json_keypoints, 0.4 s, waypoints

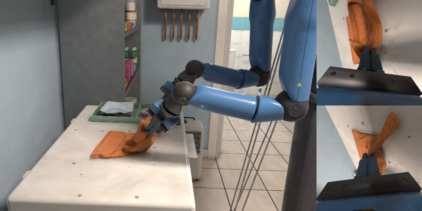R 475 -74 114, 65 14 -74, -75 0 -66, 5. L 491 93 92, 49 -46 -74, -67 35 -66, 6. Base. Camera 433 1150 502, 3 -96 -29, -100 -4 2
{"right": {"points": [396.2, -91.2, 203.1, 484.2, -74.5, 122.2, 465.1, -74.5, 105.5]}, "left": {"points": [432.3, 148.8, 180.8, 482.0, 97.7, 83.4, 499.5, 88.5, 100.7]}, "base": [0.0, 0.0, 0.000]}

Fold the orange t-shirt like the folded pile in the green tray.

{"right": {"points": [365.0, -89.1, 171.4, 455.4, -74.4, 93.0, 437.8, -74.4, 76.4]}, "left": {"points": [406.7, 149.0, 154.1, 458.4, 97.5, 58.1, 474.3, 89.0, 74.2]}, "base": [0.0, 0.1, 0.000]}
